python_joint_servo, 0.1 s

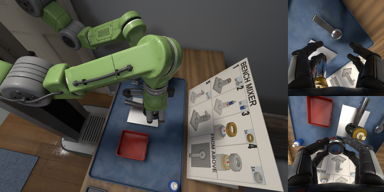R joints -11 16 51 42 125 141 34, 588 -97 1016, -1 0 -100, -22 98 0, 31, tips 19 -23 146, 18 24 146, -18 25 146, -18 -26 146. L joints -11 2 22 90 133 131 2, 525 114 939, 19 -4 -98, 77 63 12, 65, tips 19 41 146, 18 -40 147, -18 -41 147, -18 40 146. Torso joints 810. Base. Camera 607 -306 1463, -13 51 -85, 98 18 -4
right.servo_j([-0.197, 0.286, 0.889, 0.729, 2.189, 2.457, 0.592])
right.gripper.move(0.031)
right.move_thumb(0.019, -0.023, 0.146)
right.move_index(0.018, 0.024, 0.146)
right.move_middle(-0.018, 0.025, 0.146)
right.move_ring(-0.018, -0.026, 0.146)
left.servo_j([-0.183, 0.041, 0.390, 1.578, 2.319, 2.279, 0.035])
left.gripper.move(0.065)
left.move_thumb(0.019, 0.041, 0.146)
left.move_index(0.018, -0.040, 0.147)
left.move_middle(-0.018, -0.041, 0.147)
left.move_ring(-0.018, 0.040, 0.146)
torso.move(0.810)
base.move(0.000, 0.000, 0.000)

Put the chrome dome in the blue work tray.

right.servo_j([-0.119, 0.329, 0.794, 0.708, 2.286, 2.311, 0.678])
right.gripper.move(0.016)
right.move_thumb(0.019, -0.006, 0.139)
right.move_index(0.018, -0.002, 0.136)
right.move_middle(-0.018, -0.001, 0.136)
right.move_ring(-0.018, 0.001, 0.136)
left.servo_j([-0.194, 0.030, 0.444, 1.594, 2.278, 2.353, -0.338])
left.move_thumb(0.018, 0.041, 0.146)
left.move_middle(-0.018, -0.040, 0.147)
left.move_ring(-0.018, 0.041, 0.146)
